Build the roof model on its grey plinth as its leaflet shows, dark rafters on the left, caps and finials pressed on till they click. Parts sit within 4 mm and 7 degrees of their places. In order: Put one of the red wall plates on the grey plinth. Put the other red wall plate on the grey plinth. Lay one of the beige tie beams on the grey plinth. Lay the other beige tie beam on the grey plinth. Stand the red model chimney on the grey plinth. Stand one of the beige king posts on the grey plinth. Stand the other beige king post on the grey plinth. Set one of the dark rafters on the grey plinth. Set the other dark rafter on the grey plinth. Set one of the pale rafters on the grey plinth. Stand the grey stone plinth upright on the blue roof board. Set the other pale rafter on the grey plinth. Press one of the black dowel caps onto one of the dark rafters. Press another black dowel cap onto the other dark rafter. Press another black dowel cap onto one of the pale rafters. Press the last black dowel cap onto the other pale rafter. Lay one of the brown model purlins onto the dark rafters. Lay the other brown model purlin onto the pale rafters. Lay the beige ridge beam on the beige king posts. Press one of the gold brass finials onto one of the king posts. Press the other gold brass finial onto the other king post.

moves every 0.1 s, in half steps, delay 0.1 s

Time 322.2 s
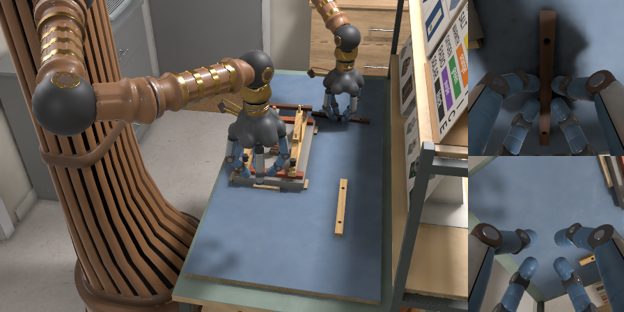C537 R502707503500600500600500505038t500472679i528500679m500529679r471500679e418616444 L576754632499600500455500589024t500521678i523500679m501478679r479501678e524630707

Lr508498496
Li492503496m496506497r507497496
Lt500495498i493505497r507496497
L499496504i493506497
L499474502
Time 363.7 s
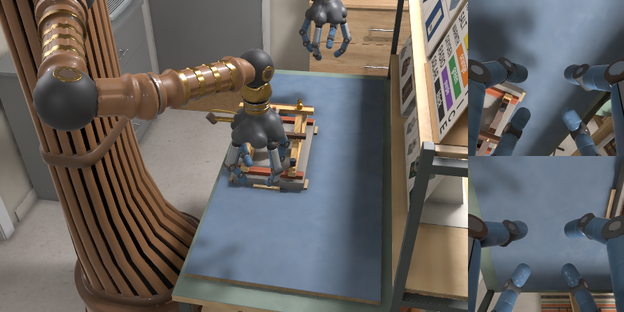C537 R502707503500600500585500553070t500455679i545500679m500545679r455500679e419614444 L565705660499600499548501588070t500545679i545500679m500455679r455500679e508601741

L515508516
hold
hold
hold
hold
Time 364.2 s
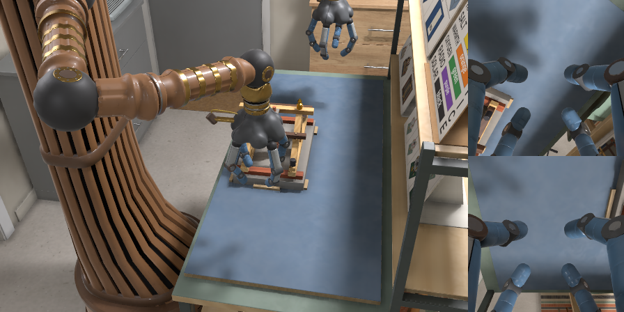C537 R502707503500600500585500553070t500455679i545500679m500545679r455500679e419614443 L568707663500600500546501589070t500545679i545500679m500455679r455500679e507602741

hold
hold
L498498499
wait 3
L481514495493504502500t500506500i506500500m500494500r494500500
L463532486482510504500t500507500i508500500m500493500r493500500
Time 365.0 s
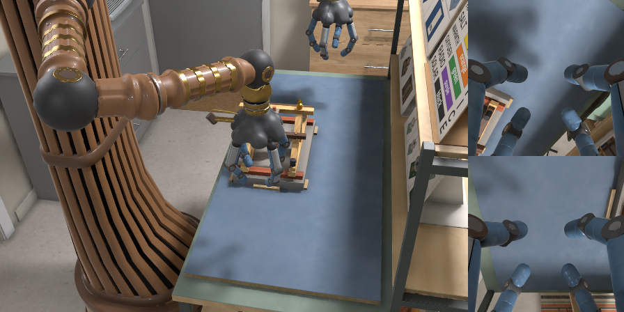C537 R502707503500600500585500553070t500455679i545500679m500545679r455500679e419614444 L567708662499600498548502588072t500546679i545500679m500454679r454500679e507603742

L445548482466518504500
L434558477453526506500t500503500e435598559
L429564478445528503500e421616558
L432564477444528500500m500499500r499500500
L433562475442528500500
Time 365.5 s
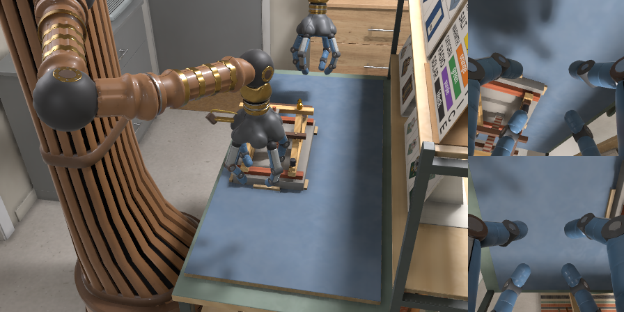C537 R502707504500600500585500553070t500455679i545500679m500545679r455500679e419614444 L550723655491591459565537566085t500552679i552500679m500448679r448500679e488629757

L433562473441526497500
L433564473445522494500
L433562473452518493500e411626482
L445550475464512493500e436590478
L462534482478508496500
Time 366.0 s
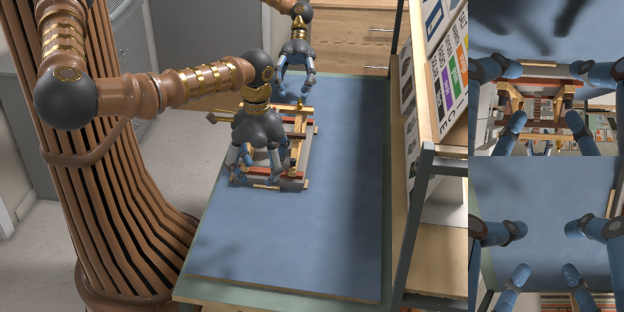C537 R502707504500600500585500553070t500455679i545500679m500545679r455500679e419614444 L534739646483563424577556530085t500552679i552500679m500448679r448500679e463664756

L479518492490504498500
L493504497
hold
hold
hold
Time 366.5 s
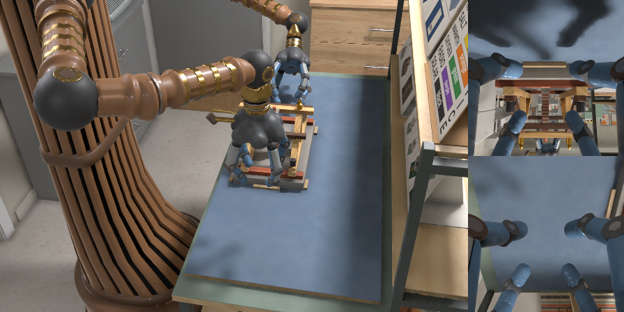C537 R502707503500600500585500553070t500455679i545500679m500545679r455500679e419614444 L531741645482560422578557526085t500552679i552500679m500448679r448500679e460668755

hold
L502484518504500500500
L506464536511500498500
L511442555521500495500e517424540
L513428569531500492500e525396548
L515418578538500491500e530378545
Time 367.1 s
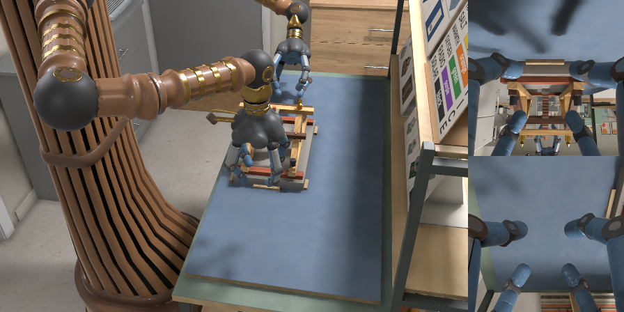C537 R502707503500600500585500553070t500455679i545500679m500545679r455500679e419614444 L533732654484569430580551533085t500552679i552500679m500448679r448500679e462652763

L515414578540500491500e531374537
L515420574535500492500e526382527
L514430565530502494500
L510446548520502497500
L505466532511500498500
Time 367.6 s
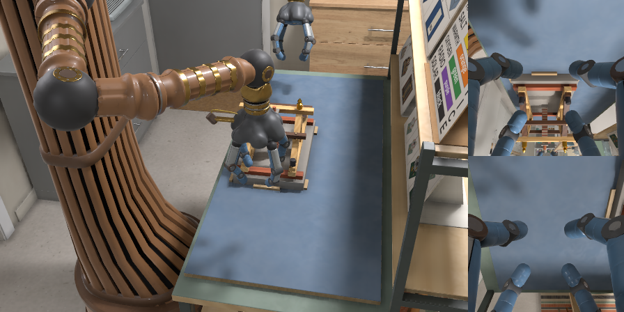C537 R502707503500600500585500553070t500455679i545500679m500545679r455500679e419614444 L538712675491589456583532546085t500552679i552500679m500448679r448500679e466624771

L500484517504500500500
L498494506
hold
hold
hold
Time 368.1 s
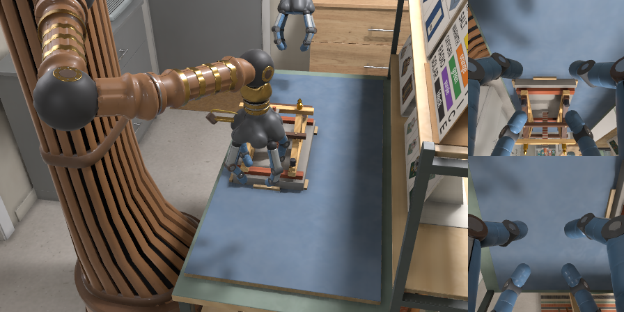C537 R502707504500600500585500553070t500455679i545500679m500545679r455500679e419614444 L539709678491591458583530547085t500552679i552500679m500448679r448500679e466622772

hold
hold
hold
hold
hold
